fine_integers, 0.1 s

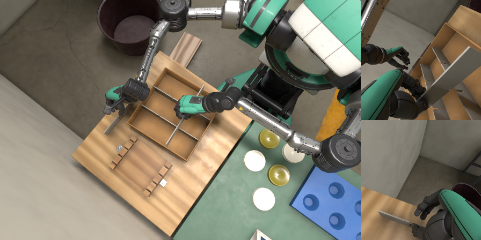R 625 -451 83, 34 13 -93, -7 -98 -16, 16, tips 15 31 125, 24 62 126, 7 62 125, -10 40 66, -21 39 60. L 495 -230 109, 43 1 -90, -18 98 -7, 0, tips 16 -40 125, 24 -53 125, 6 -55 125, -10 -42 57, -22 -41 52. Base. Camera 678 -101 990, -18 -15 -97, -60 80 -1
62471,-45146,8331,-29440,1516,-5159,1622,1530,3107,12454,2354,6208,12554,655,6250,12488,-1001,4031,6613,-2132,3905,5951,49471,-23004,10899,-2597,26825,-413,0,1560,-3990,12481,2445,-5261,12528,642,-5503,12537,-964,-4237,5741,-2170,-4109,5198,0,0,0

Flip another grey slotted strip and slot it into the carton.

62472,-45146,8351,-29439,1514,-5164,1620,1509,3032,12452,2356,6200,12555,657,6242,12491,-1005,4037,6625,-2161,3977,5921,49452,-22929,10159,-2575,26756,-349,0,1715,-4911,12181,2286,-4704,12307,553,-5058,12333,-979,-4171,5728,-2140,-4112,5187,-2,-9,3
